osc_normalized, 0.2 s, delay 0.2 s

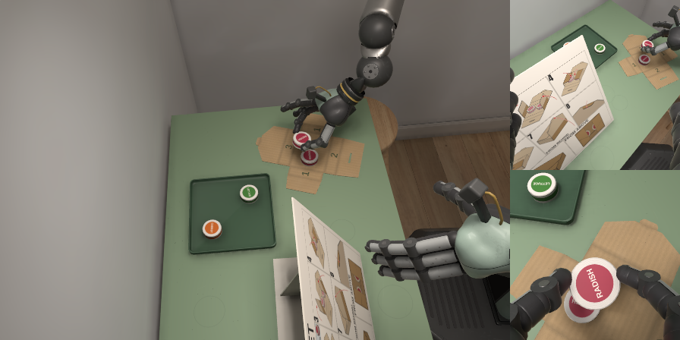R 581 -145 80, 66 18 -73, 28 -96 2, 37, tips 0 -29 145, 23 87 140, 0 26 146, -23 87 140. L 455 253 380, 58 -55 -60, -70 -72 -1, 126, tips 0 76 145, 23 -74 147, 0 -74 147, -23 -74 147. Camera 642 550 955, 5 -57 -82, -100 0 -6

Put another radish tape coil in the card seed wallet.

[-0.057, -0.062, -0.025, -0.001, 0.003, -0.014, 0.65, 0.000, 0.000, 0.000, 0.000, 0.000, 0.000, 0.000, 0.000, 0.000, 0.000, 0.000, 0.000, 0.000, 0.000, 0.000, 0.000, 0.000, 0.000, -1.00, 0.000, 0.000, 0.000, 0.000, 0.000, 0.000, 0.000, 0.000, 0.000, 0.000, 0.000, 0.000]
